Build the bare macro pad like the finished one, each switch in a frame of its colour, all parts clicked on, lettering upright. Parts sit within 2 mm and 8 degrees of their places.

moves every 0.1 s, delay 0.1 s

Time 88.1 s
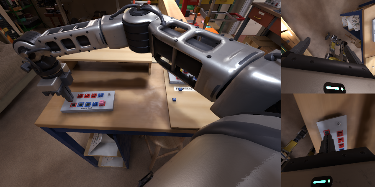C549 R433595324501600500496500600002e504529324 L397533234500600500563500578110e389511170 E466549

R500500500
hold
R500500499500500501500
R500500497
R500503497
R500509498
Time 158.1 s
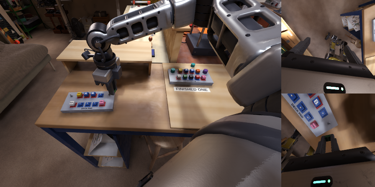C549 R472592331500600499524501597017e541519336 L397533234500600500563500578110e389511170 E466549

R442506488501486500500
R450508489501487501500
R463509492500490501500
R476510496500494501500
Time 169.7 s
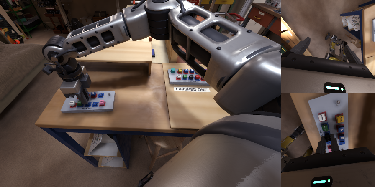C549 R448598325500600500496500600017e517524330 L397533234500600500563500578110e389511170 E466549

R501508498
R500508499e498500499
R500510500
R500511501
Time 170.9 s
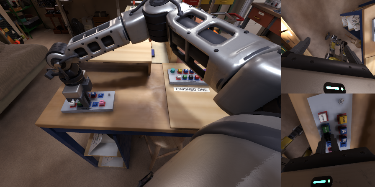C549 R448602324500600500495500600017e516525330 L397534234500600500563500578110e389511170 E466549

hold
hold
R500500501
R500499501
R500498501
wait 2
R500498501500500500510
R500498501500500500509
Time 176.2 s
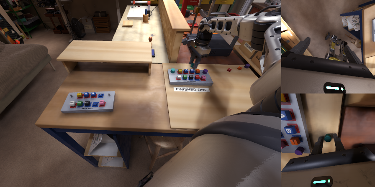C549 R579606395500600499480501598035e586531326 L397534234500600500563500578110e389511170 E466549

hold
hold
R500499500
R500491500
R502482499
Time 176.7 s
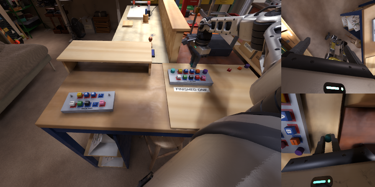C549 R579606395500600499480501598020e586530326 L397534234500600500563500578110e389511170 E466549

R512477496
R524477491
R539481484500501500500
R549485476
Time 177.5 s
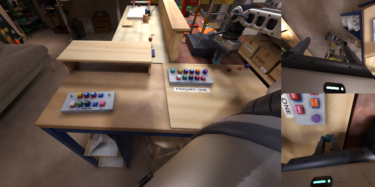C549 R601592378500600501482500598020e607531306 L397534234500600500563500578110e389511170 E466549

R443500473499502500500
R438500478e498501501
R437500482499501501500e493498510
R436500485500501501500
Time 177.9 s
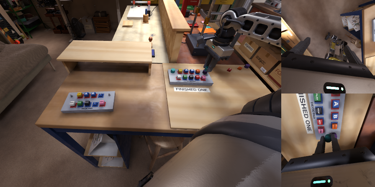C549 R580591366500600500484500599020e611533301 L397534234500600500563500578110e389511170 E466549

R436501487500502500500
R436501487
R436500487499501501500
R436500488e468485531
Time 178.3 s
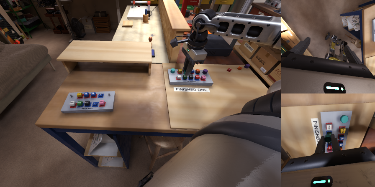C549 R553591360501600500486500599020e604530310 L397534234500600500563500578110e389511170 E466549

R437500489500502501500e464483531
R437499490
R437500489500501500500
R437500489500501500500
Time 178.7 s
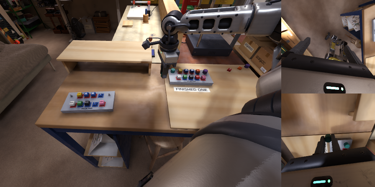C549 R526591355500600500488500599020e589523324 L397534234500600500563500578110e389511170 E466549

R437500489500502501500
R437499489500502501500
R437500489e443493513
R437500489500501501500
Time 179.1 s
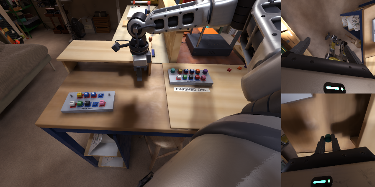C549 R498591351500600500491500600020e566520334 L397533234500600500563500578110e389511170 E466549

R437499489
R438500489500501500500
R438501488500502500500
R438501487
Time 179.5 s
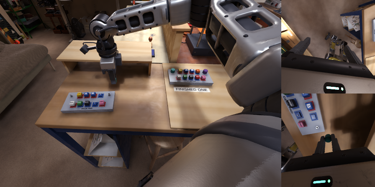C549 R471591346500600500492500600020e540519336 L397533234500600500563500578110e389511170 E466549

R438502487501501501500
R439503486
R444506486500501500500
R451508487
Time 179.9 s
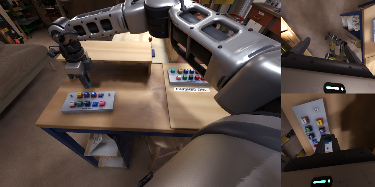C549 R444592340500600499494501600020e513524329 L397533234500600500563500578110e389511170 E466549

R464509489501501501500
R477509493
R490506498
hold
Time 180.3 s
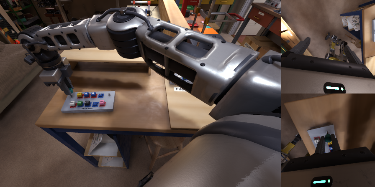C549 R427596335500600500496500600020e496530317 L397534234500600500563500578110e389511170 E466549

R500500501
hold
R500501500500500501500
R499502501500500508500
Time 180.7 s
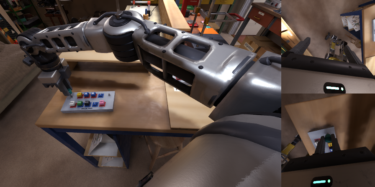C549 R426596335499600500496500600020e495530316 L397534234500600500563500578110e389511170 E466549

R499502502499500514500
R500502501499500511500
R500504499
R499505499
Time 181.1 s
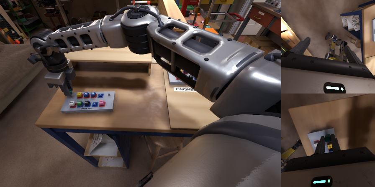C549 R426598335485599499496500600020e504529323 L397533234500600500563500578110e389511170 E466549

R500506500
R501507500
R500510500
R500514500
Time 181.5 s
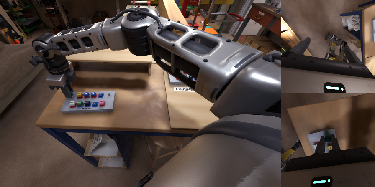C549 R426599335485599499496500600020e504531323 L397533234500600500563500578110e389511170 E466549

R499520500
R499523500
R499514500
R499515501
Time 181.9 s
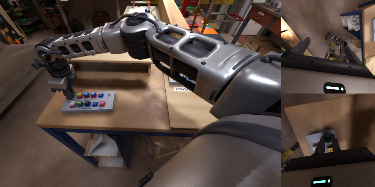C548 R426603336485599500496500600020e503533323 L397533234500600500563500578110e389512171 E466549

R499514501
R500510501
R500505501
R500502501
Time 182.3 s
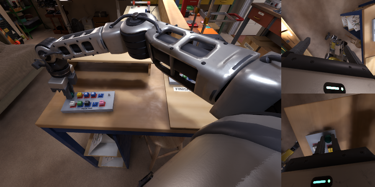C548 R426603336485599499496500600020e503533323 L397534234500600500563500578110e389511170 E466549

R500500501
hold
hold
R500499501
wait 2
R500498501500500500510
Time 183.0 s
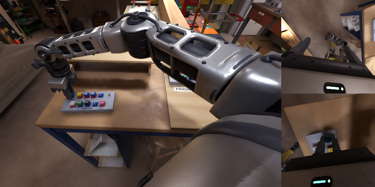C549 R426603335485599500496500600020e503532323 L397533234500600500563500578110e389511170 E466549

hold
hold
hold
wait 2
R500495499
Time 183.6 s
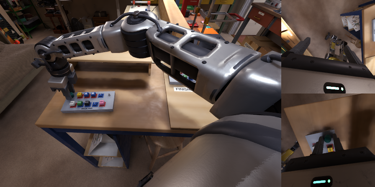C549 R426602336485599500496500600030e504532323 L397533234500600500563500578110e389511170 E466549

R500484499e502488502
R508478499e511483507
R521481499e524480514
R537487499e536481520
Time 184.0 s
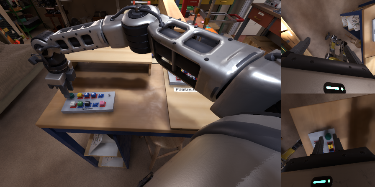C549 R427597335485599500496500600030e505528324 L397534234500600500563500578110e389512170 E466549

R551489499499500498500e549482522
R561493498499500497500
R563495497500500496500
R564498497500500495500
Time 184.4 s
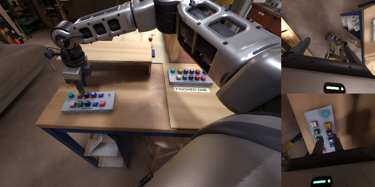C549 R447592334487599499496500600030e525520333 L397534234500600500563500578110e389511170 E466549

R563499497500500495500
R564501497500500495500
R564500497500500495500
R564500498500500495500e553498494
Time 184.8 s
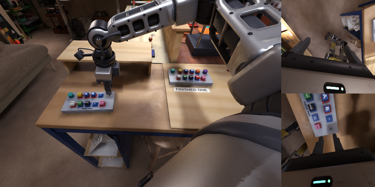C549 R475591333493600500496500600030e548517336 L397534234500600500563500578110e389512170 E466549

R563501498500500495500e554500490
R561501498500500496500e553502485
R556501498500500497500e552507482
R546500498
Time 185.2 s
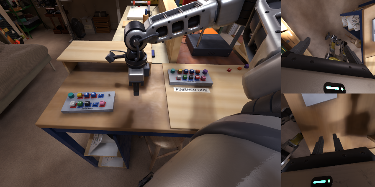C549 R502591332498600500496500600030e572517331 L397534234500600500563500578110e389512170 E466549

R533500499
R520501500
hold
R502500500
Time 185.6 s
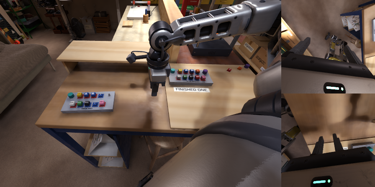C549 R517591331500600500496500600030e587521324 L397534234500600500563500578110e389512170 E466549

hold
hold
B500500502
B500500509
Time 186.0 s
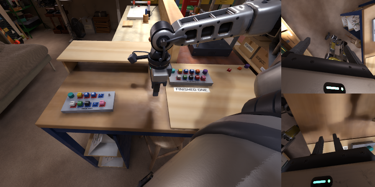C549 R517591331500600500496500600030e587521324 L397534234500600500563500578110e389511170 E466549

B500500520
R499500500 B500500530
L500500499 B500500539
B500500548
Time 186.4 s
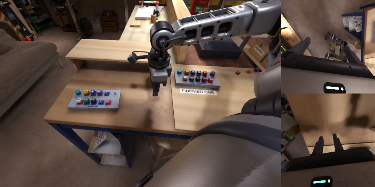C549 R517591331500600500496500600030e589521323 L397534234500600500563500578110e388511172 E466549

L500500499 B500500556
R499500500 B500500563
B500500569
R500500500500499500500 B500500574
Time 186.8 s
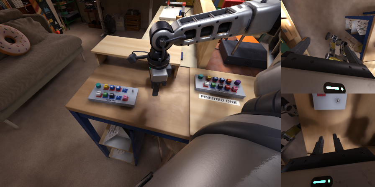C549 R517591331500600500496500600030e590521322 L397534233500600500563500578110e388512173 E466549

R500500500 B500500578
L500500499 B500500580
B500500580
B500500579
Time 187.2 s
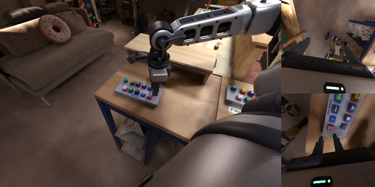C549 R517591331500600500495500600030e590521322 L397534233500600500563500578110e388512173 E466549

B500500577
B500500575
B500500570
B500500564
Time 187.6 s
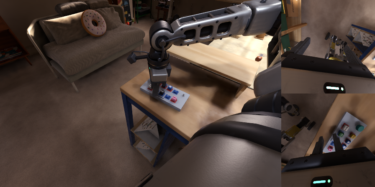C549 R517591331500600500495500600030e590521322 L397534233500600500563500578110e388512173 E466549

L500500501 B500500557
B500500550
B500500541
R501500500 B500500532
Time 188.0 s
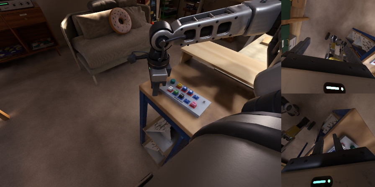C549 R517591331500600500495500600030e588521323 L397534233500600500563500578110e388512172 E466549

B500500522
R501500500 L500500501 B500500511
R501500500500501500500 B497500503
B489500500
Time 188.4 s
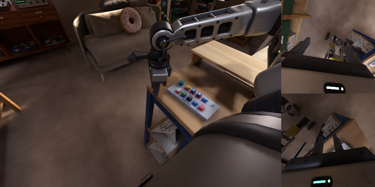C549 R517591331500600500495500600030e587521324 L397534234500600500563500578110e389512170 E466549

B476500499
B463500500
L502499498 B453500500
B445500500
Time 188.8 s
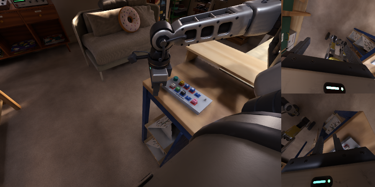C549 R517591331500600500496500600030e586521326 L397534234500600500563500578110e388512172 E466549

B440500500
B436500500
B436500500
B438500500
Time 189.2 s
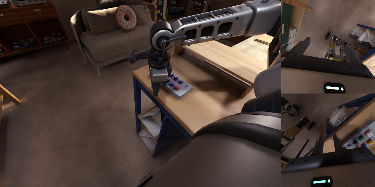C549 R517591331500600500496500600030e585521327 L397534234500600500563500578110e387512173 E466549

B444500500
B451500499
B460500499
B471500500
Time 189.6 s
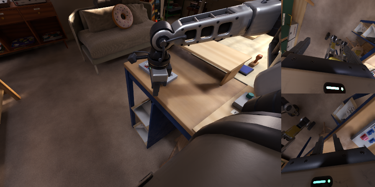C548 R517591331500600500496500600030e586521327 L397534234500600500563500578110e388512172 E466549

B484500500
B495500497
B501500486
B501500469
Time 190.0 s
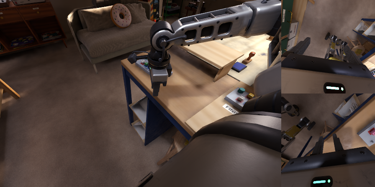C549 R517591331500600500496500600030e587521325 L397534234500600500563500578110e389512169 E466549

R501500500 L500500501 B500500452
B499500441
R501500500 L501500501 B499500437
B500500440
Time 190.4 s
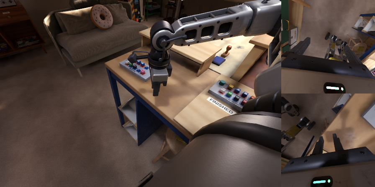C549 R517591331500600500496500600030e585521326 L397534234500600500563500578110e390511167 E466549

B500500450
B500500465
L499500499 B500500484
R499500500 L499500498
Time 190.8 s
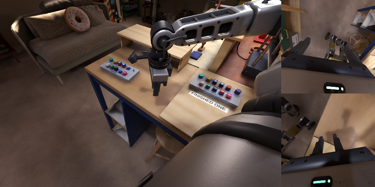C549 R517591331500600500496500600030e587521325 L397534234500600500563500578110e389511169 E466549

R498500500
hold
hold
R506500501500505500500
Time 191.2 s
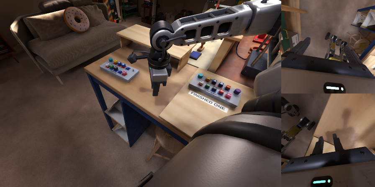C549 R517591331500600500496500600030e587521324 L397534234500600500563500578110e389512170 E466549

R512500502500511500500
R519500504500517501500
R525500505500522500500
R530500506500527500500
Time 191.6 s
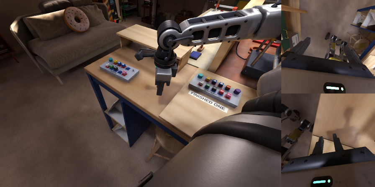C549 R523591332500600500515500599030e592523321 L397534234500600500563500578110e389512170 E466549

R533500507500530500500
R534500507500531500500
R535500507500531500500
R535500507500531499500
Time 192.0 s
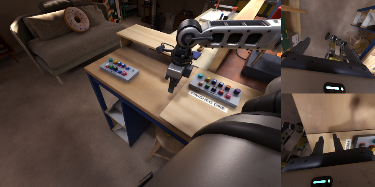C549 R537591335499600500557500582030e604529311 L397534234500600500563500578110e389512170 E466549

R535500506500531499500
R535501505500531500500e515517472
R535500505500531500500
R535500504500531500500
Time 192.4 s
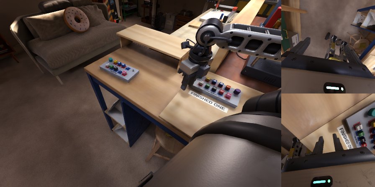C549 R553591337499600500588501547030e612536298 L397534234500600500563500578110e389512170 E466549

R535501503500531499500
R535500503500531499500
R535500503500530500500e506512477
R535500502500530500500e504513479
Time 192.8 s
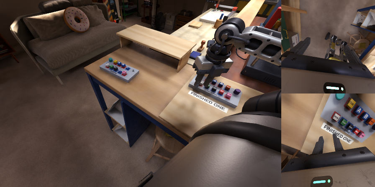C549 R568591339500600500600500502030e616541287 L397534234500600500563500578110e389512170 E466549

R535500501499531500500e504512479
R535500500500531500500e503508480
R535500499500531499500e503505481
R535500498500531499500e504497482
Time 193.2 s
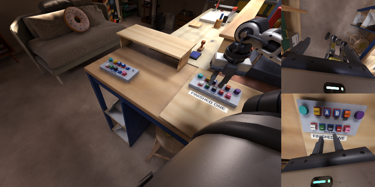C549 R583591339499600500590501457030e618546277 L397534234500600500563500578110e389512170 E466549

R535501497500531500500
R535500496500531500500
R535500496500531499500
R535500495499531499500e503492486
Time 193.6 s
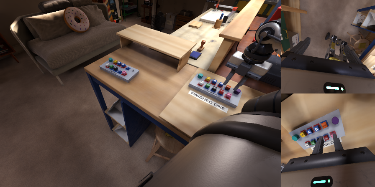C549 R599591337499600500560501420030e619546269 L397534234500600500563500578110e389512170 E466549

R535500494500531500500e502494487
R534500494500530500500e500501489
R534500492500530500500
R534500492500531499500
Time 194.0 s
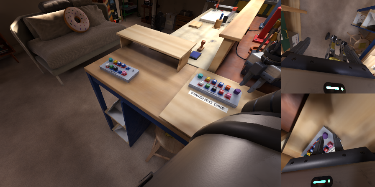C549 R614591335499600500518500402030e620545264 L397534234500600500563500578110e389512170 E466549

R534501491500531499500
R534500490500531500500e502491492
R534500489500531500500e501493491
R533501489500531500500
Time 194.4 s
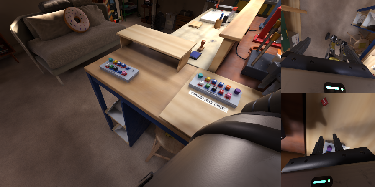C549 R629591330500600500471500404030e620543259 L397534234500600500563500578110e389512170 E466549

R533502489500531500500
R533503488500531499500
R533503488500531499500e500503499
R533504487500531500500e500504501
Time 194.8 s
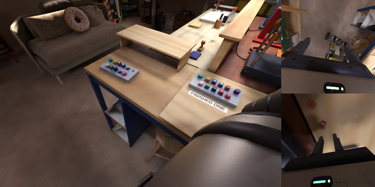C549 R643592325500600500430500428030e620542257 L397534234500600500563500578110e389512170 E466549

R532505487500530500500e500503502
R531507487500530499500e500502502
R530509488500530499500e501502506
R528511489500529500500e500502506
